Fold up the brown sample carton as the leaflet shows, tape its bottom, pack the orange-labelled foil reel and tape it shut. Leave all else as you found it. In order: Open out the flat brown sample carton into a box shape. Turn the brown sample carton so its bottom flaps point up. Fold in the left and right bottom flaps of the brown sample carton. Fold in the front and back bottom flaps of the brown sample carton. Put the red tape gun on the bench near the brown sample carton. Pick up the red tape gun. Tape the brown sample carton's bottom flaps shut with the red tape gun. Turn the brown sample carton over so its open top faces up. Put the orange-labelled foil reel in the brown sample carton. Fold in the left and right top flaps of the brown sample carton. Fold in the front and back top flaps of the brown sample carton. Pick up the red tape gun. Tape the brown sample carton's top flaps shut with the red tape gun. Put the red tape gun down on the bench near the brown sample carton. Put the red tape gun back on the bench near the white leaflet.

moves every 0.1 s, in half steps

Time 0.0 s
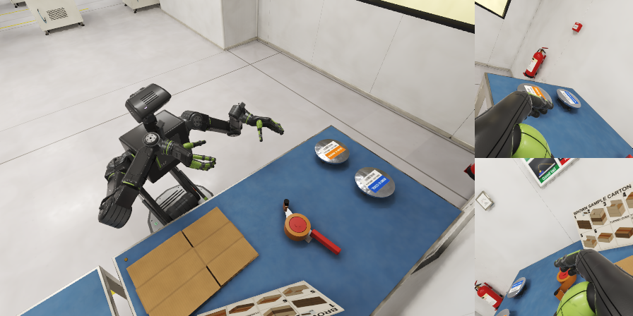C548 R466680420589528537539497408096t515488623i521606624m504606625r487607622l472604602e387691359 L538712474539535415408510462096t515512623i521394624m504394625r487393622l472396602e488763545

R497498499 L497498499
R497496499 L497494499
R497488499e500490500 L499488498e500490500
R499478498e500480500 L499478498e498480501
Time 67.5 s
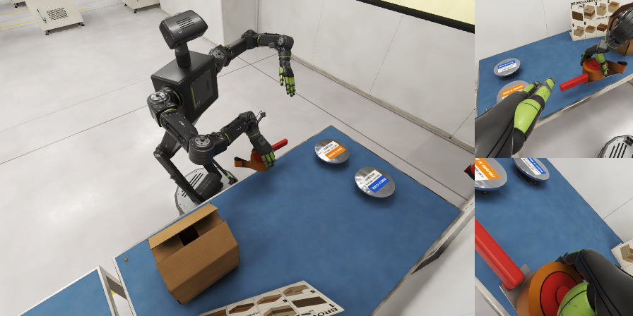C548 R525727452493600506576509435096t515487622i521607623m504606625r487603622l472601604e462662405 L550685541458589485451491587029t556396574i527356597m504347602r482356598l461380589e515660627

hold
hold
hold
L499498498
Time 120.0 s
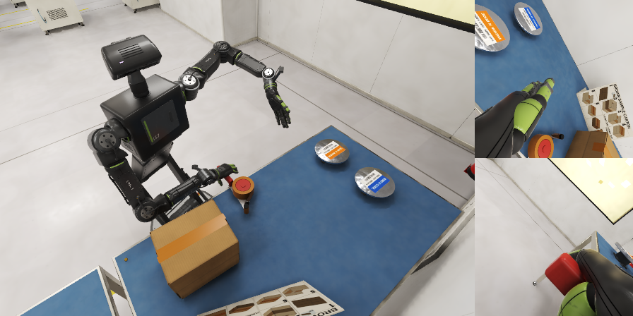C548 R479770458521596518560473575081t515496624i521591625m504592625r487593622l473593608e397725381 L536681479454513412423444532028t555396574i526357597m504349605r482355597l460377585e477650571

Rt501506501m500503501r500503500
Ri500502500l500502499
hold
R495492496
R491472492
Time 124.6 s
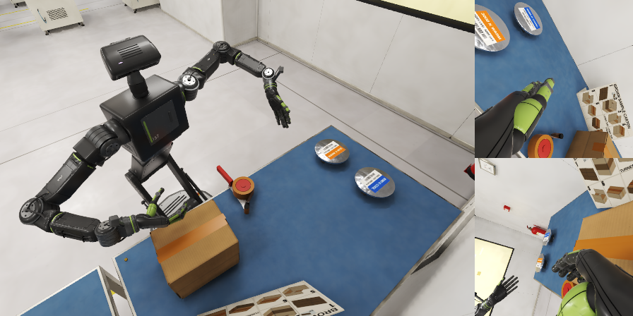C548 R439684368545492589585534460080t515499625i521594625m504594626r487595622l473593608e324686359 L536681479454513412423444532028t555396574i526357597m504349605r482355597l460377585e477651571

Rt532521500i501512497m500510500r500504500l499503499
Rt554548487i503533487m500527497r499516498l497509496
Rt552572467i505542476m500547485r497535488l493516491
Rt518580453i504531480m500542482r496541480l490521486
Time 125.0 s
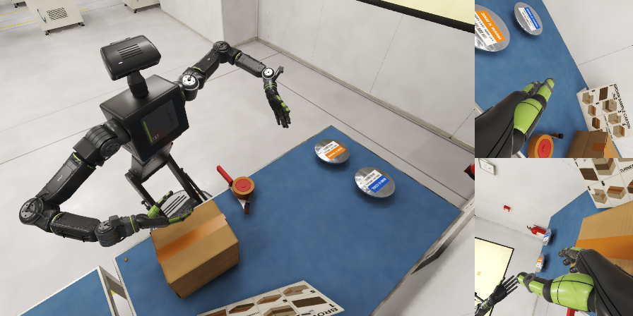C548 R439684368545492589585534460062t575555606i525631609m504632619r485620616l469603603e324686359 L536681479454513412423444532028t555396574i526357597m504349605r482355597l460377585e477651571

Rt488563460i502515487m500527484r496531480l490524479
Rt480536476i501507492m500511491r498512490l493517483
Rt487513491i501505494m500507493r499507493l497507492
Rt493503499m500505495l499501498
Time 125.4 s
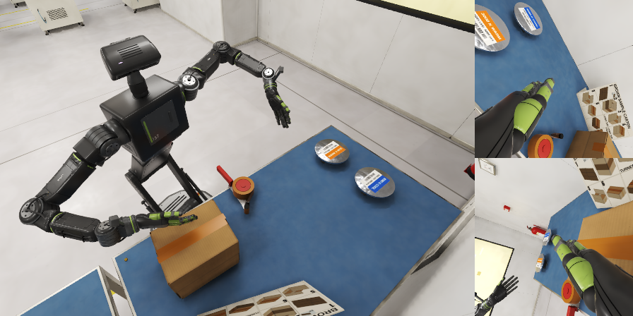C548 R439684368545492589585534460028t558604573i527642598m504651604r483643599l460623585e324686359 L536681479454513412423444532028t555396574i526357597m504349605r482355597l460377585e477651571

hold
L497498497
L495498491501502498500
L492498485501506498500
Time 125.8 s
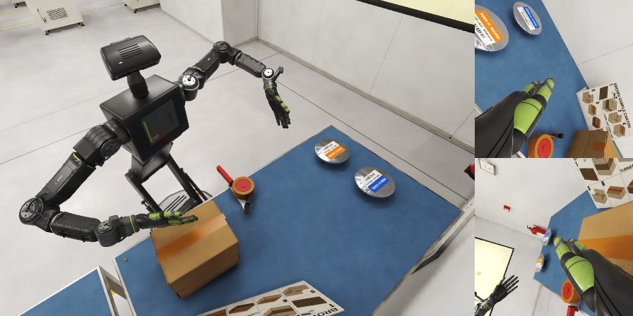C548 R438683368545492589585534460030t555604574i527643597m504653602r482645597l460623585e324686359 L535681477453514413423445532028t555396574i526357597m504349605r482355597l460377585e477651571

L490498478501508498500e516496490
L486500473500510497500e516492490
L482500469500512497500e516494490
L478500464500512497500e517496489
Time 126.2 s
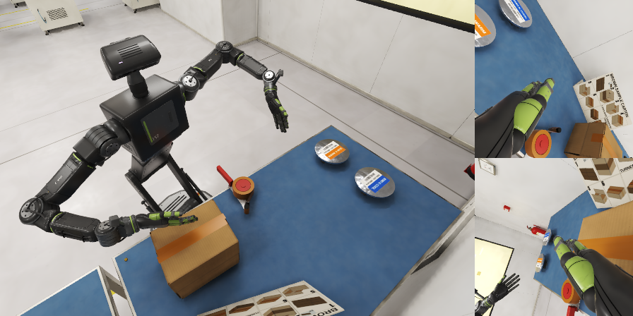C548 R439684368545492589585534460030t555604574i527643597m504653602r482645597l460623585e324686359 L532681471446515417425446539028t555396574i526357597m504349605r482355597l460377585e481650569

L475502461500514497500e523502485
L471502457498516496500e523504485
L466502456495516496500e524506484
L465506458496516499500e523512485
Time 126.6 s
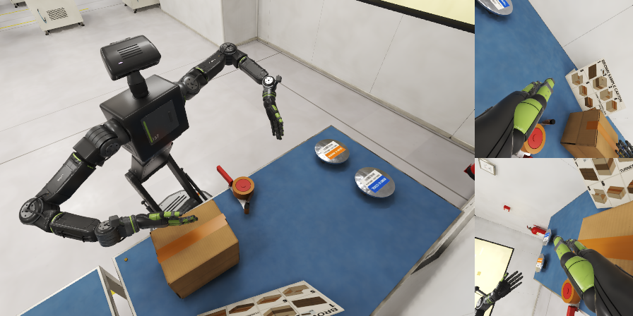C548 R439684368545492589585534460030t555604574i527643597m504653602r482645597l460623585e324686359 L526682463438515423429448547028t555396574i526357597m504349605r482355597l460377585e486651566

L463504456493516499500e521514484
L461504459493514499500e520514483
L460506464492514501500e517524486
L460502467489512501500e513528490
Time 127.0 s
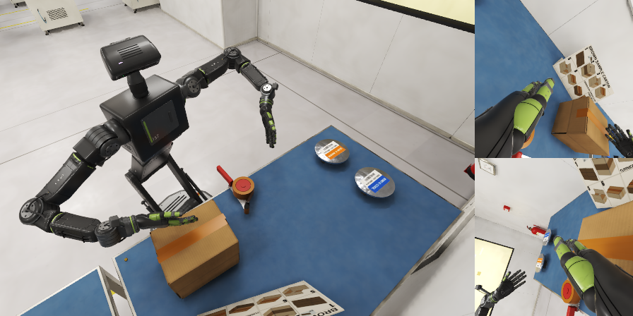C548 R439684368545492589585534460030t555604574i527643597m504653602r482645597l460623585e324686359 L516684453428510431436452559028t555396574i526357597m504349605r482355597l460377585e491655562

L462500471489512501500e512528492
L465500476489510501500e509526492
L469500482487508503500e505522494
Re500502500 L472500487487504503500e498530499
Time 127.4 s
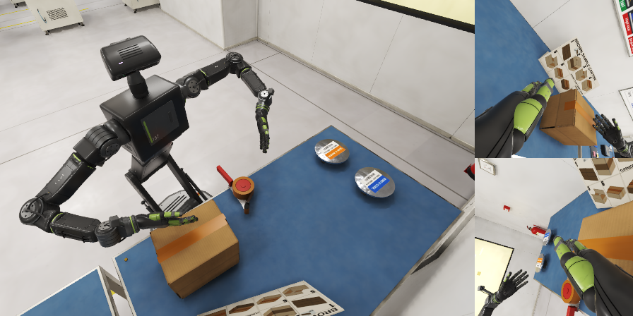C548 R439684368545492589585534460030t555604574i527643597m504653602r482645597l460623585e324686359 L509684448424503436441456568029t555396574i526357597m504349605r482355597l460377585e493661560

L474496491489502501500e493536502
L474498494486502501500e491538505
L477500499486500501500e488538505
L485498503490498502500e487524510
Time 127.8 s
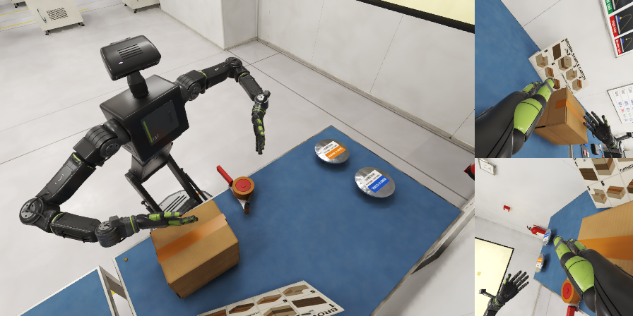C548 R439684368545492589585534460030t555604574i527643597m504653602r482645597l460623585e324686359 L504684446423498437442461572029t555396574i526357597m504348605r482355597l460377585e491667561

L489494504492498501500e488516508
L491498505493498499500e488520505
L493498505494498501500e489512507
L495498506496498502500e491510505
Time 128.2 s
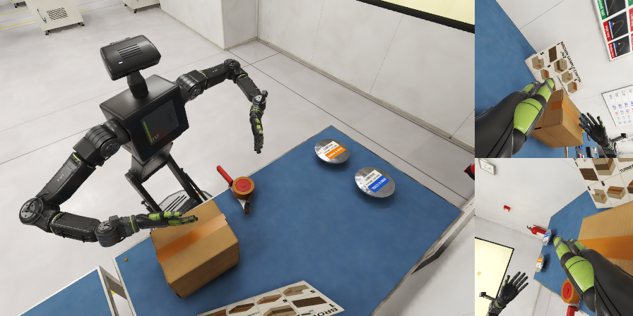C548 R439684368545492589585534460030t555604574i527643597m504653602r482645597l460623585e324686359 L502683447424494436441465573029t555396574i526357597m504348605r482355597l460377585e489671563

L496496505497498500500
hold
L497498503498500499500
hold
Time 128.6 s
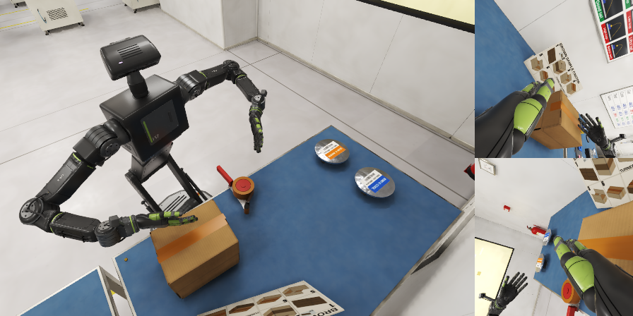C548 R438684368545492589585534460030t555604574i527643597m504653602r482645597l460623585e324686359 L502683448424493435440467573029t555396574i526357597m504348605r482355597l460377585e487672563

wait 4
L500500503
hold
hold
hold
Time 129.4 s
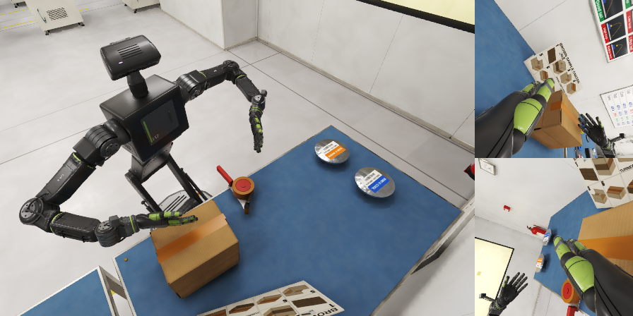C548 R439684368545492589585534460030t555604574i527643597m504653602r482645597l460623585e324686359 L502683448424493435441466573029t555396574i526357597m504348604r482355597l460377585e487673564

B501499496
B505496484
B510491468
B514487453
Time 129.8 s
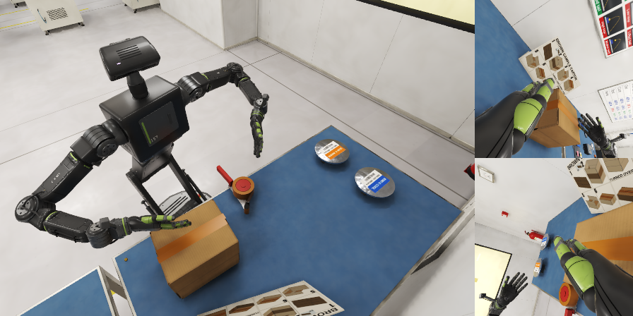C548 R432683363551493586582534454030t555604574i527643597m504653602r482645597l460623585e319686360 L501683438420493440446467577029t555396574i526357597m504348604r482355597l460377585e492673556

B517483442
B519482436
B519481433
B518482437
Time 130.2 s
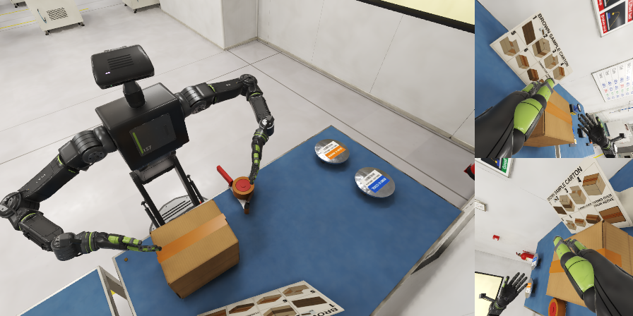C548 R413684345567492574571534439030t555604574i527643597m504653602r482645597l460623585e302686365 L495683406410493457462466586029t555396574i526357597m504348604r482355597l460377585e509673526

B516484445
B513488457
B508493472
B503497488
